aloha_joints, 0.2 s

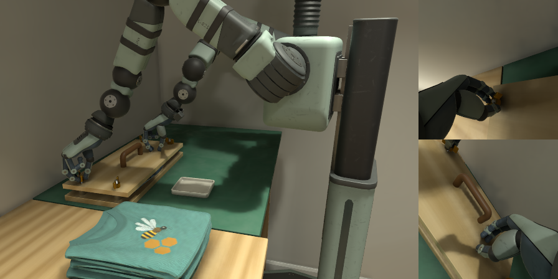R joints 117 -16 57 95 48 14 1, 458 130 59, 1 0 -100, 94 35 1, 13, tips 13 27 104, 20 52 105, 5 52 105, -8 34 55. L joints 135 15 -3 112 31 9 35, 491 393 64, 1 1 -100, -60 -80 -1, 7, tips 13 -28 105, 21 -49 105, 5 -46 104, -8 -36 47. Torso joints 682. Base. Camera -97 857 378, 43 -85 -31, -90 -45 -1
[2.354, 0.267, -0.052, 1.947, 0.538, 0.163, 0.604, 0.09, 0.013, -0.028, 0.105, 0.021, -0.049, 0.105, 0.005, -0.046, 0.104, -0.008, -0.036, 0.047, 2.050, -0.279, 0.993, 1.651, 0.840, 0.251, 0.021, 0.16, 0.013, 0.027, 0.104, 0.020, 0.052, 0.105, 0.005, 0.052, 0.105, -0.008, 0.034, 0.055, 0.682, 0.000, 0.000, 0.000]

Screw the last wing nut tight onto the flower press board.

[2.352, 0.266, -0.051, 1.938, 0.537, 0.155, 0.600, 0.06, 0.013, -0.027, 0.105, 0.022, -0.049, 0.105, 0.005, -0.046, 0.104, -0.008, -0.036, 0.047, 2.032, -0.290, 0.978, 1.643, 0.834, 0.266, 0.022, 0.14, 0.015, 0.029, 0.104, 0.020, 0.052, 0.105, 0.005, 0.052, 0.106, -0.008, 0.034, 0.055, 0.681, 0.000, 0.000, -0.001]
